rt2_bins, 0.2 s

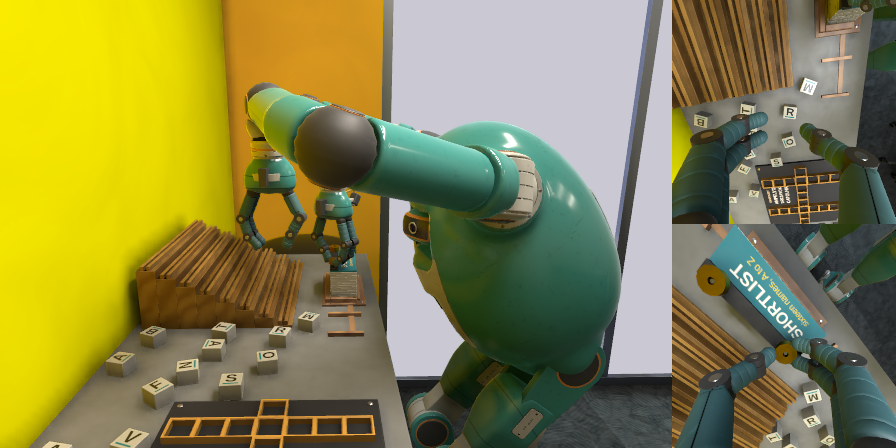R 329 -22 97, -1 -1 -100, -73 68 0, 15, tips 0 -17 145, 12 16 146, -12 15 146. L 445 131 182, 0 0 -100, -98 22 1, 35, tips 0 26 146, 12 -26 147, -12 -26 147. Base. Camera 378 946 414, -5 -97 -24, -100 6 -1

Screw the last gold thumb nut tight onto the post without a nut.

0 128 127 128 128 128 48 255 128 128 128 128 128 128 128 128 128 128 128 128 128 128 128 184 128 128 128 128 128 128 128 128 128 128 128 128
